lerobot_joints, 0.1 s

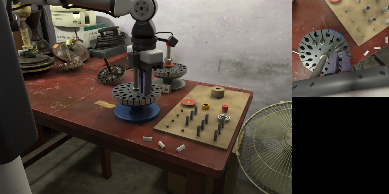R joints -44 100 95 125 84 81 -42, 613 -125 94, 0 0 -100, -62 -78 -1, 10. Torso joints 592. Base. Camera 9 -319 354, 87 28 -41, 30 -95 -1
{"j1.pos": -43.6, "j2.pos": 100.1, "j3.pos": 94.5, "j4.pos": 125.3, "j5.pos": 84.5, "j6.pos": 80.7, "j7.pos": -42.5, "grip.pos": 9, "t1.pos": 592.5, "forward.pos": 0.0, "left.pos": 0.0, "turn_left.pos": 0.0}

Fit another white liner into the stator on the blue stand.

{"j1.pos": -43.6, "j2.pos": 99.9, "j3.pos": 95.0, "j4.pos": 125.3, "j5.pos": 85.0, "j6.pos": 80.5, "j7.pos": -42.4, "grip.pos": 20, "t1.pos": 592.3, "forward.pos": 0.0, "left.pos": 0.0, "turn_left.pos": 0.0}
